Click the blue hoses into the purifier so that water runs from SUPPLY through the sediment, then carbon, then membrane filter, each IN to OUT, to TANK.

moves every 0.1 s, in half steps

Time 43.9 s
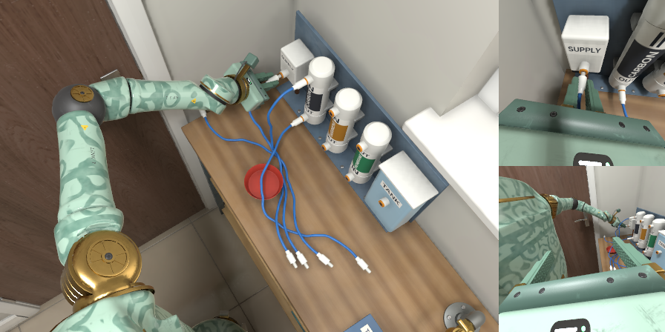C567 R522685228439506579579498562110e533720128 L500744407561558555551524418014e411676348

L513500507
L520500511
L524502515
L524502515e523502505
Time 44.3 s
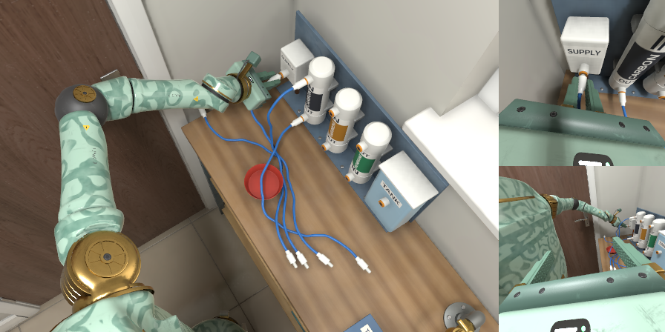C567 R522685228439506579579498562110e533720129 L501744408560558554551525417014e413677349

L527502518
L530502518
hold
L521502512
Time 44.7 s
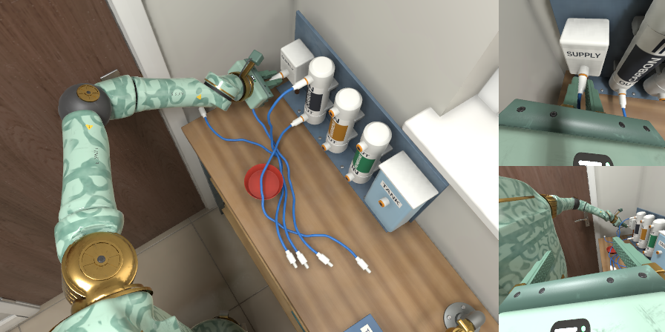C567 R522685228439506579579498562110e533720128 L502744409560559554551525418014e415676349

L513502507
L506502503
L500502500
L499502496500502497500
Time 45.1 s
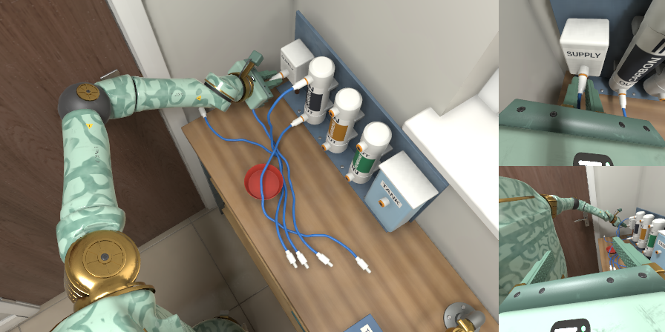C567 R522685229439506579579498561110e533720128 L502744409560558555551525418014e414676349

hold
hold
hold
L499502496500502500540
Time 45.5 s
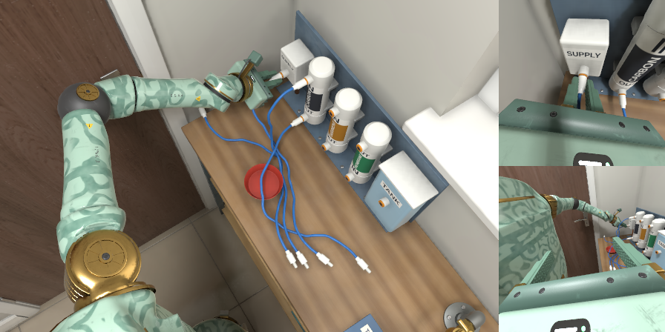C567 R522685229439506579579498561110e533720128 L502744409561558555551525418014e413676349

L499502496500502500540
L499500499500500500529
hold
L490492490500502500500
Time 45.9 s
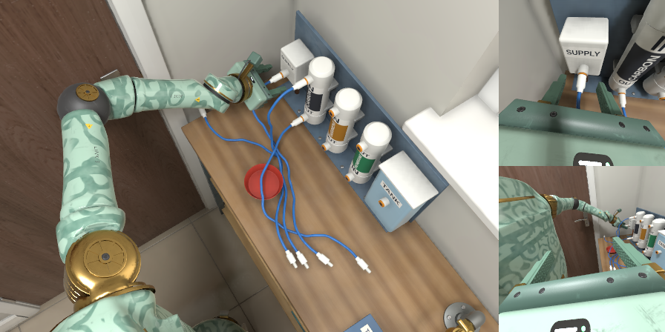C567 R522685229439506579579498561110e533720128 L502744408561558555551525417057e413676349

L474482475500506500500
L458476454501510501500
L448478433503518503500
L445482416503526506500
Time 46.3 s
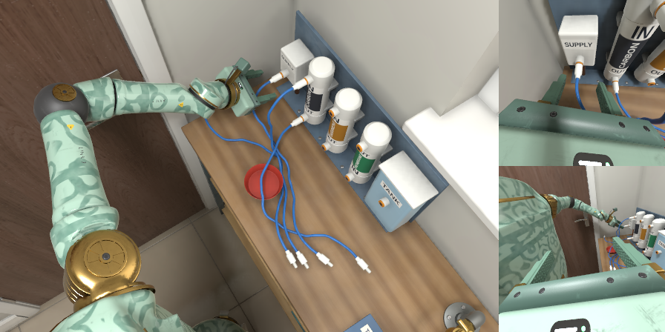C567 R522685229439506579579498562110e533720128 L495740399564558551544526414057e403671346

L446488406503532506500
L453496402504534504500
L460502400503536503500
L470504402501538504500
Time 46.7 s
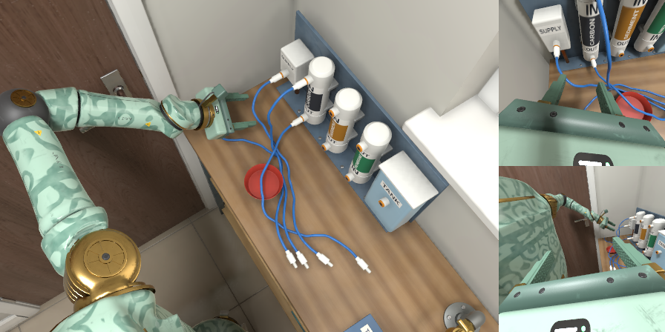C567 R522685229439506579579498562110e533720128 L485739380572559537523530407057e390664339

L476506404500540503500
L483510408499540501500
L488512411497538503500
L497514414497538503500
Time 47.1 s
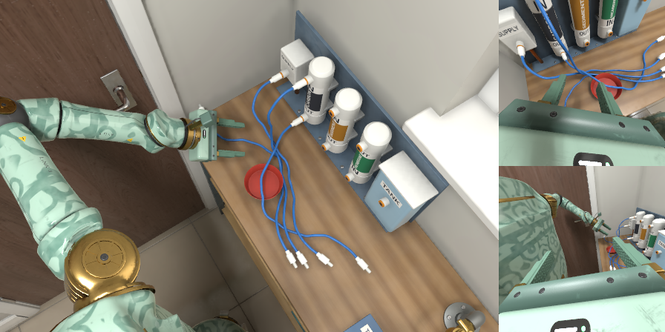C567 R522685229439506579579498562110e533720128 L481741361578561516496530405057e384662334

L501516415496540501500
L507518418493538502500
L511518419493538502500e527496521
L517520422494538503500e536502526
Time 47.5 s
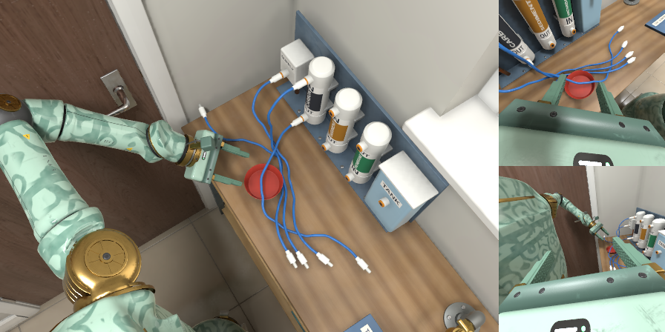C567 R522685229439506579579498561110e533720128 L482744343578562492470526408057e387661336

L523522427493538504500e543508530
L527522429490536504500
L531524430490536504500
L537526433490536504500
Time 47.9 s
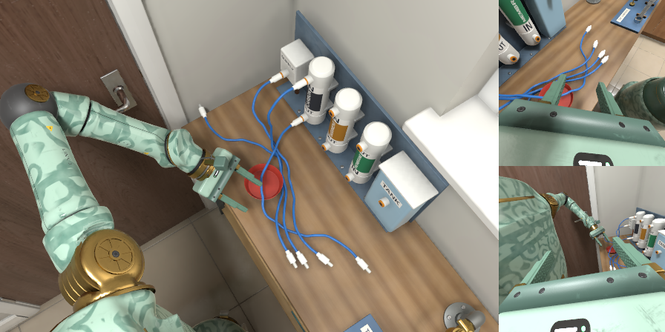C567 R522685229439506579579498561110e533720128 L488749328571563468446520419057e396665342

L541528437490534507500
L548532438489534509500
L553536442489534509500
L557540447489534509500
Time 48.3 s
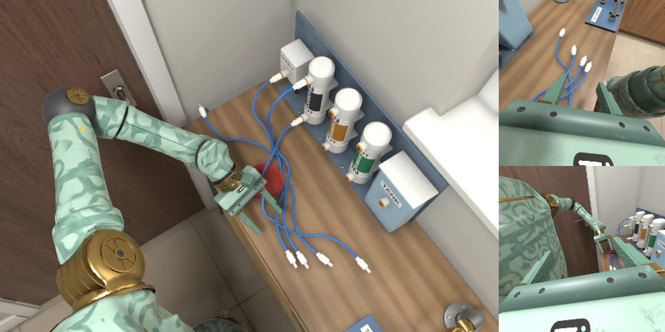C567 R522685229439506579579498561110e533720128 L498756315556563447426510433057e409678347

L560544452489530512500
L553546462490524510500
L538542475494516506500
L521530487497508503500
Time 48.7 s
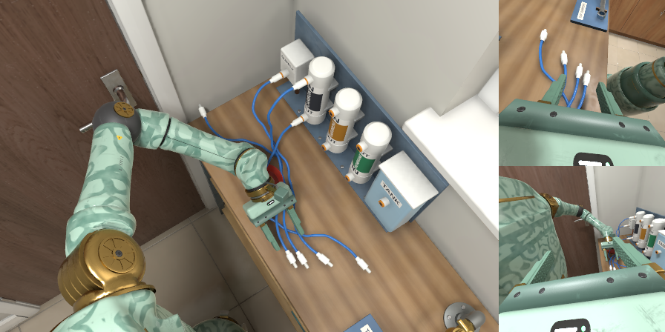C567 R523685229439506579579498561110e533720128 L508766307541562434415500448057e425692348

L507514496
L501504499
hold
hold
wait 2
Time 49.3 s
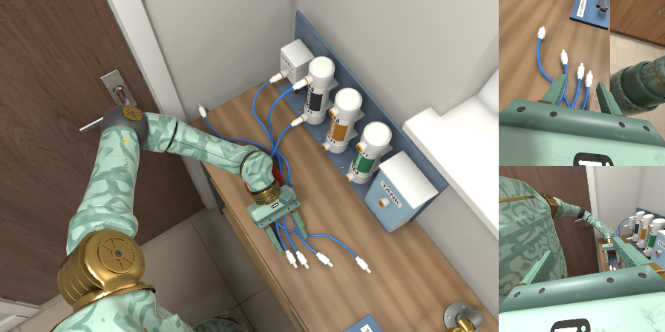C567 R522685229439506579579498561110e533720128 L510768307540563433414500448057e427694348

hold
L499498501
hold
L499498499
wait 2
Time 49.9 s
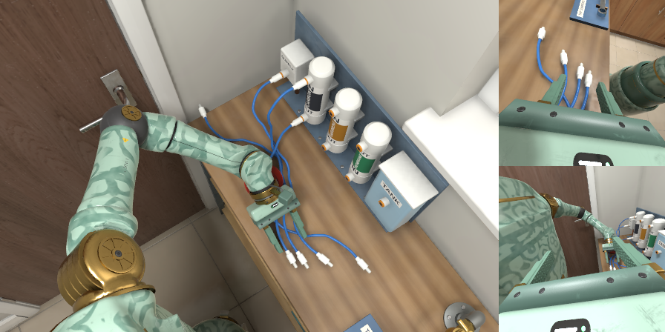C567 R522685229439506579579498561110e533720128 L509768307540563433414500448057e426694348

L500500500500500500460
L503502503
L506504506
L507506507503498500500
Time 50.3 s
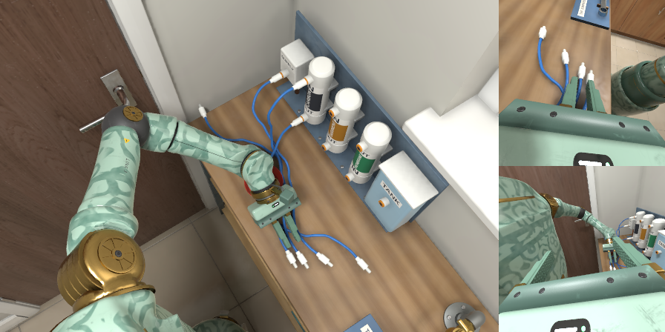C567 R522685229439506579579498561110e533720128 L510768308540563433414500448017e427694347

L504508504
L500510500
L499512499
L500510500
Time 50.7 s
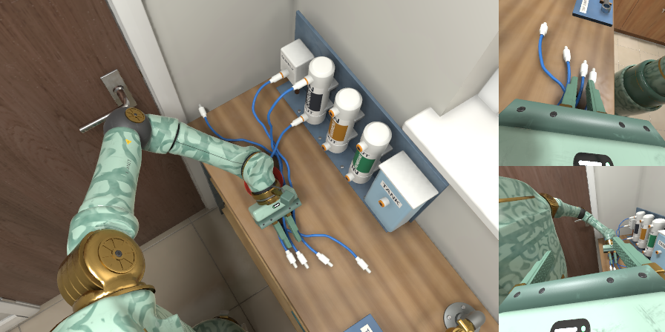C567 R522685229439506579579498561110e533720128 L510771308541563434415500448017e428695347

L500510500
L500510500
L500512500
L500512500
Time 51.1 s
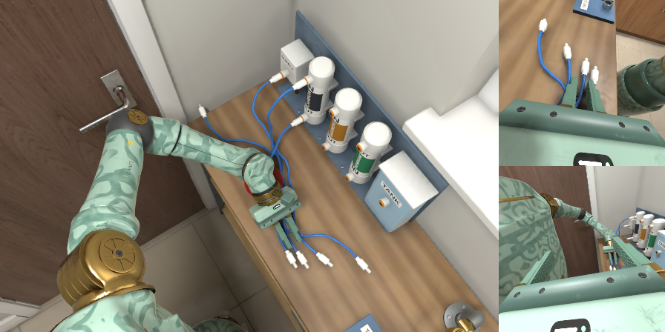C567 R522685229439506579579498561110e533720128 L511773308541563434415500448017e429697347

L500512500
L500510500
L500510500
L500510500
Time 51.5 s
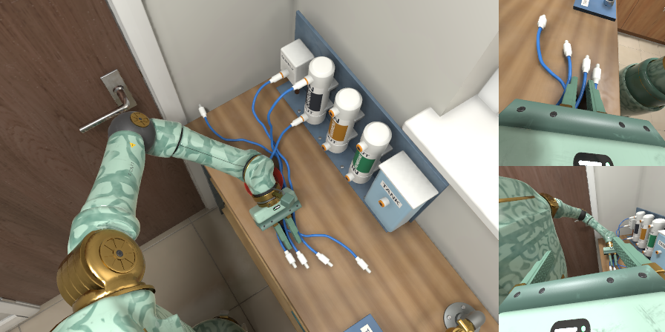C567 R522685229439506579579498562110e533720128 L511775308541563434415500448017e429698346

L500500500
hold
hold
hold
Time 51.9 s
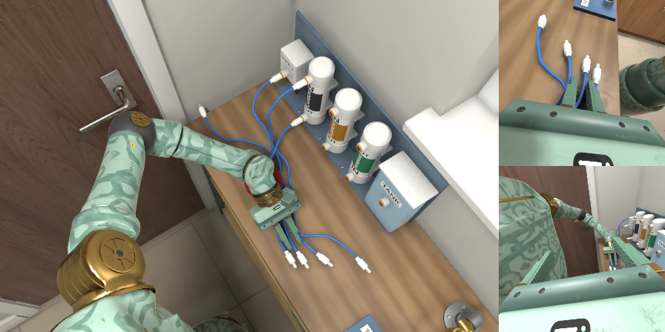C567 R522685229439506579579498561110e533720128 L511775308541563434415500448017e429698346

hold
hold
L499496496500500500507
L498494490
L502496480
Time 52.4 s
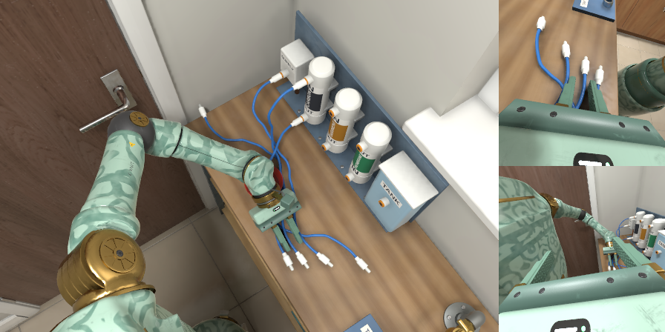C567 R522685229439506579579498561110e533720128 L511774307541563434415500448024e429698346

L509498473
L514498469
L516498469
L516500471
